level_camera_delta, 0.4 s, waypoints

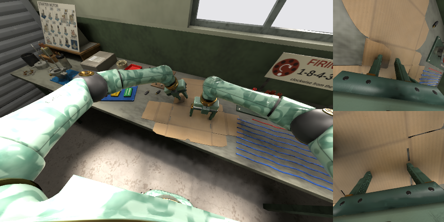R 189 496 361, 1 100 3, 97 0 -23, 96. L 97 466 478, 53 84 15, 85 -50 -18, 34. Base. Camera 511, 0 78 62, 100 0 0

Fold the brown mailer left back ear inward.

R500511500500500499501 L484484505505500523501 B500500500
